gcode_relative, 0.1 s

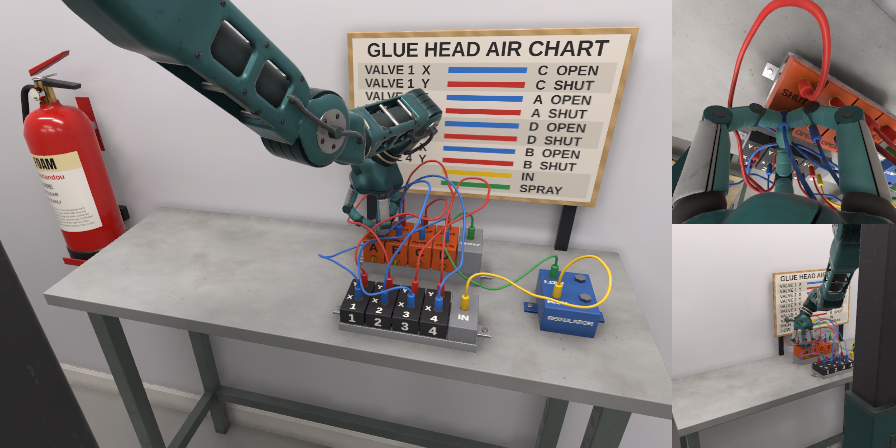R 549 -93 88, 0 0 -100, 5 -100 0, 7, tips 0 -11 136, 11 6 136, -10 6 136. Base. Camera -189 -325 534, 80 35 -48, 37 -93 -5

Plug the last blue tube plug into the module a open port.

G91 G1 X0.0 Y0.0 Z0.0 A0.0 B0.0 C0.0 S0.0
M100 (thumb) 0.0 -8.5 4.7
M100 (index) 9.0 5.5 7.2
M100 (middle) -9.4 6.0 7.2
